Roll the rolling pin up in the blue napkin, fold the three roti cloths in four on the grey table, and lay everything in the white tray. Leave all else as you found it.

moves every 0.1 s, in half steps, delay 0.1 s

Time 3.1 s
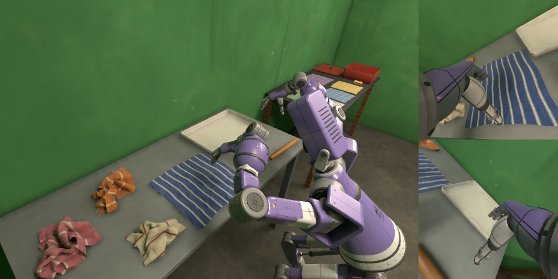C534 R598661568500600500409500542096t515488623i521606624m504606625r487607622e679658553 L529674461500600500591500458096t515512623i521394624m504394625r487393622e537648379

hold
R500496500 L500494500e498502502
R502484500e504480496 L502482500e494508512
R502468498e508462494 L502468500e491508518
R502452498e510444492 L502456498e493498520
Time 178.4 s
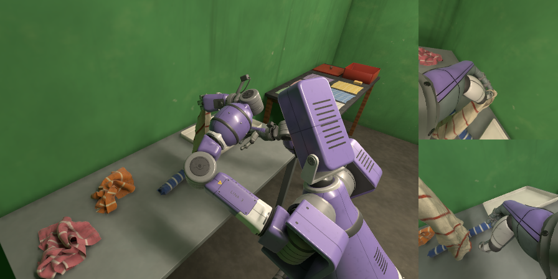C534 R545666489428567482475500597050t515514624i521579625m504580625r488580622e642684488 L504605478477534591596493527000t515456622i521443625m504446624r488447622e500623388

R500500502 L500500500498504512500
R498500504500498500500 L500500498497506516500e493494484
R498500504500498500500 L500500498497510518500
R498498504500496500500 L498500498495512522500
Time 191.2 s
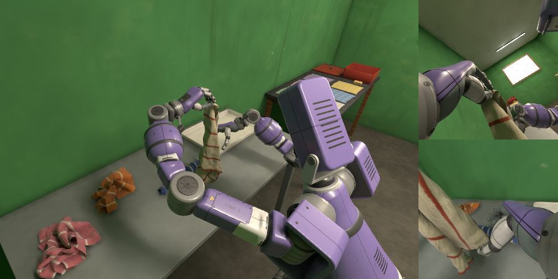C534 R516673493462567436414500551069t515505625i521589626m504589625r487590622e614682489 L507605466567547558465588470000t516456622i522443625m504446624r488448622e491627369

R485526473
R485528473
R485524475
R487520479
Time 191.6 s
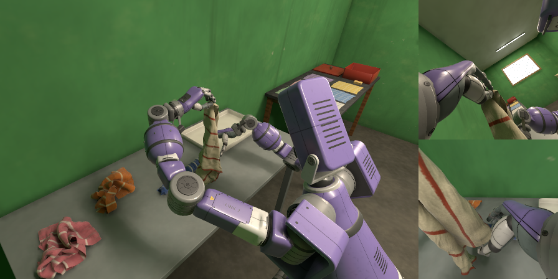C534 R513678488462567436414500551069t515505625i521589626m504589625r487590622e614686487 L507605466567547558465588470000t516456622i522443625m504446624r488448622e491627369

R491514486
R494508494
hold
hold
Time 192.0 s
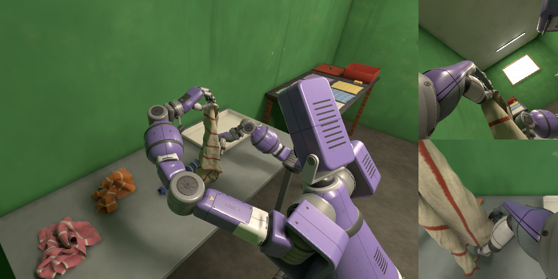C534 R511681485462567436414500551069t515505625i521589626m504589625r487590622e613688485 L507605466567547558465588470000t516456622i522443625m504446624r488448622e491627369

hold
Rt500503500i500497500m500496500r500496500
Rt500504500i500496500m500495500r500495500
Ri500496500m500495500
Rt500503500i500496500m500495500r500495500
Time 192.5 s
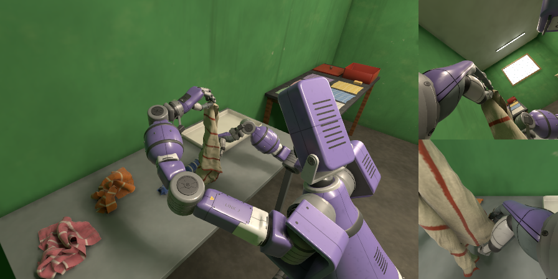C534 R511682485462567436414500551063t515507625i521586626m504585626r487586622e613688485 L507605466567547558465588470000t516456622i522443625m504446624r488448622e491627369

Rt500503500i500495500m500495500r500495500
Rt500503500i500495500m500495500r500495500
Rt500504500i500495500m500495500r500495500
Ri500495500m500495500r500495500
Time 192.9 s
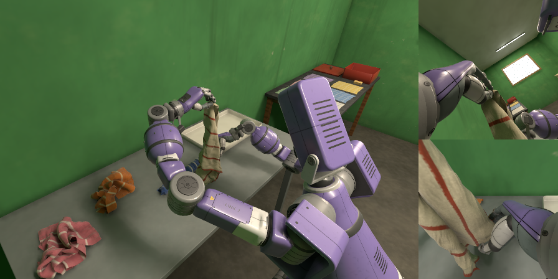C534 R511682485462567436414500551054t515511625i521580626m504579626r487580622e613688485 L507605466567547558465588470000t516456622i522443625m504446624r488448622e491627369

Rt500504500i500495500m500494500r500495500
Rt500504500i500495500m500495500r500495500
Rt500504500i500494500m500494500r500495500
Rt500505500i500494500m500494500r500494500
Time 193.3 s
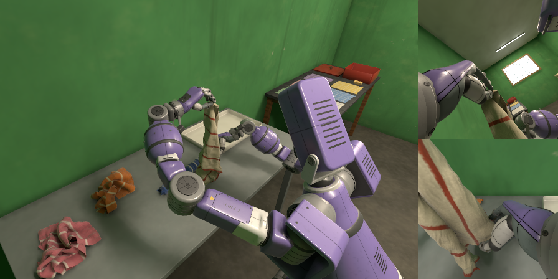C534 R511682485462567436414500551043t515515625i521574626m504573626r487574622e613688485 L507605466567547558465588470000t516456622i522443625m504446624r488448622e491627369

Rt500505500i500494500m500494500r500494500
Rt500505500i500494500m500494500r500494500
Rt500506500i500494500m500494500r500494500
Rt500506500i500494500m500494500r500494500
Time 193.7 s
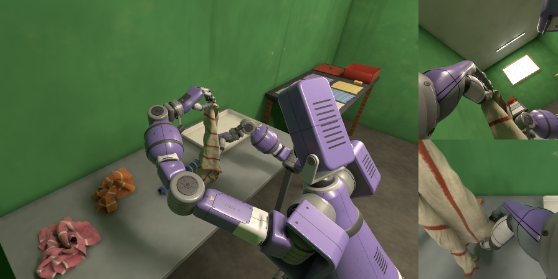C534 R511682485462567436414500551030t515521625i521567626m504565626r487567622e613688485 L507605466567547558465588470000t516456622i522443625m504446624r488448622e491627369

Rt500506500i500494500m500494500r500494500
Rt500506500i500494500m500494500r500494500
Rt500506500i500494500m500494500r500494500
Rt500506500i500494500m500494500r500494500
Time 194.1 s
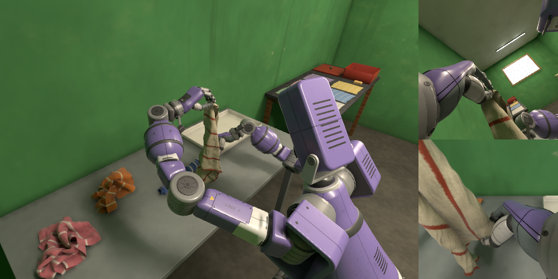C534 R511682485462567436414500551015t515528625i521559626m504558626r487559622e613688485 L507605466567547558465588470000t516456622i522443625m504446624r488448622e491627369

Rt500506500i500494500m500494500r500494500
Rt500506499i500493499m500494499r500494500
Rt500506500i500493499m500494500r500494499
Rt500506500i500494499m500495500r500494499
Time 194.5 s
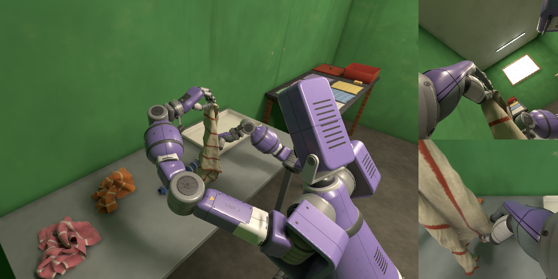C534 R511682485462567436414500551000t515535624i521551626m504550625r487552622e613688485 L507605466567547558465588470000t516456622i522443625m504446624r488448622e491627369

Rt500505500
Rt500508499m500498499
Rt500509498i499496499m500497498
Rt501515495i499492497m501495497
